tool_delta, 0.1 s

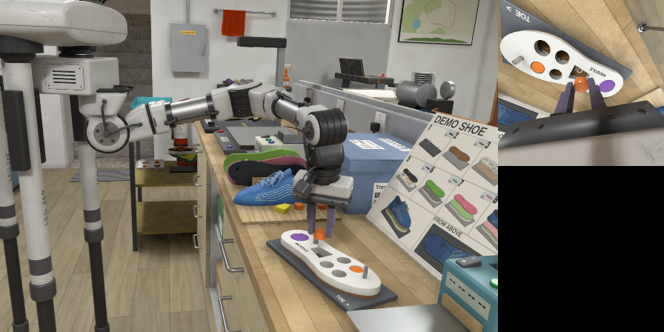R 162 357 809, 6 99 16, -92 0 38, 26. Base. Camera 445, 1 27 96, 100 -4 0

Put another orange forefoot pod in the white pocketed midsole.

R539467505502500501492 B500500500
